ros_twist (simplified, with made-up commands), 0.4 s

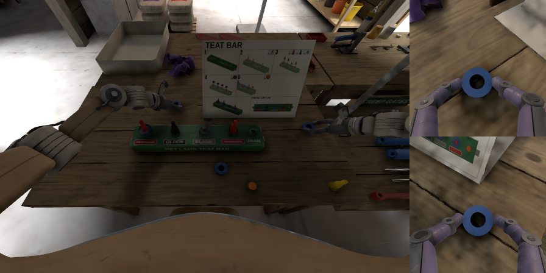R 479 -450 18, 55 34 -76, 53 -85 0, 43, tips 0 -30 146, 0 30 147. L 611 140 18, 59 -37 -72, -53 -84 0, 43, tips 0 29 146, 0 -30 147. Base. Head 0 57. Camera 91 -2 543, 54 0 -84, 0 -100 0

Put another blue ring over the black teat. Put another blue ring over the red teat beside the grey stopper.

right_twist: {linear: {x: 0.001, y: 0.000, z: 0.068}, angular: {x: 0.00, y: 0.00, z: 0.00}}
right_gripper: {position: 0.026}
right_thumb: {thumb_x: 0.000, thumb_y: 0.017, thumb_z: -0.004}
right_index: {index_x: 0.000, index_y: -0.029, index_z: -0.009}
left_twist: {linear: {x: -0.001, y: 0.000, z: 0.066}, angular: {x: 0.00, y: 0.00, z: 0.02}}
left_gripper: {position: 0.026}
left_thumb: {thumb_x: 0.000, thumb_y: -0.018, thumb_z: -0.007}
left_index: {index_x: 0.000, index_y: 0.030, index_z: -0.011}
cmd_vel: {linear: {x: 0.000, y: 0.000}, angular: {z: 0.000}}
head: {pan: 0.00, tilt: 0.00}
